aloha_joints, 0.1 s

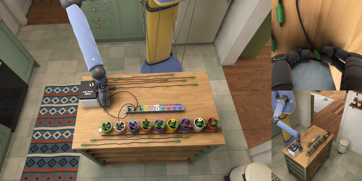R joints 75 78 -108 84 -59 -5 107, 571 -802 886, -2 -8 -100, 98 -18 -1, 31, tips 0 -28 159, 15 26 160, -15 26 160. Torso joints 920. Base. Camera 1235 -768 2071, -48 15 -87, 37 93 -4
[1.316, 1.360, -1.882, 1.465, -1.038, -0.082, 1.867, 0.21, 0.000, -0.028, 0.159, 0.015, 0.026, 0.160, -0.015, 0.026, 0.160, 0.920, 0.000, 0.000, 0.000]

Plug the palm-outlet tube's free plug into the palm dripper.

[1.314, 1.364, -1.880, 1.474, -1.038, -0.085, 1.870, 0.20, 0.000, -0.027, 0.159, 0.015, 0.026, 0.160, -0.015, 0.027, 0.160, 0.920, 0.000, 0.000, 0.000]
